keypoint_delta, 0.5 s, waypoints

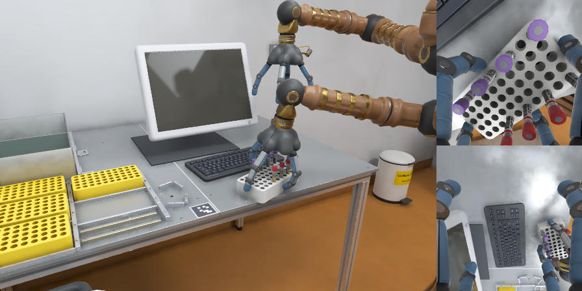R 246 250 1208, 0 100 0, -31 0 -95, 195, tips 0 -110 179, 109 0 179, 0 109 179, -109 0 179. L 170 466 940, -13 99 11, 70 1 71, 195, tips 0 109 177, 63 0 178, 0 -117 175, -61 0 178. Camera 504, 0 36 93, 100 0 0

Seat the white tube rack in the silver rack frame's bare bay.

R500500500500500500500500500t500500500 L491462498496501495502499501t500470506i480498496m501541510r518498496
